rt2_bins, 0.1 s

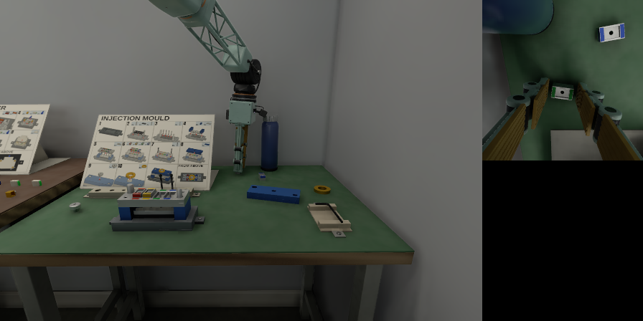R 981 -499 817, 1 7 -100, -98 21 0, 46. Base. Camera 97 -494 1089, 96 -1 -28, -1 -100 -1

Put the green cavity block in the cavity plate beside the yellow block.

0 128 128 128 128 128 128 212 128 128 128
